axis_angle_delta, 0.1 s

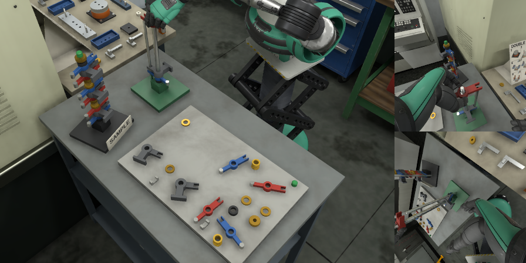R 404 -236 247, -2 99 -17, 40 -15 -90, 96, tips 15 -12 123, 21 106 124, 4 106 125, -13 107 122, -28 104 102. L 501 -85 324, 11 -47 -88, -97 -23 0, 14, tips 16 -26 124, 15 -66 125, 7 -45 63, -10 -42 56, -22 -41 51. Base. Camera 918 925 1079, -31 -55 -77, -86 50 -1

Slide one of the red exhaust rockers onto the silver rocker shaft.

right position: 0.0 0.0 0.0; thumb: 0.0 0.0 0.0; ring: 0.0 0.0 0.0; little: 0.0 0.0 0.0
left position: 0.1 0.1 -0.1; gripper: 0.0; thumb: 0.1 -0.9 -0.2; index: 0.1 1.0 -0.2; middle: 0.0 0.1 0.0; ring: 0.0 0.0 0.0; little: 0.1 0.1 0.1
base: 0.0 0.0 0.0
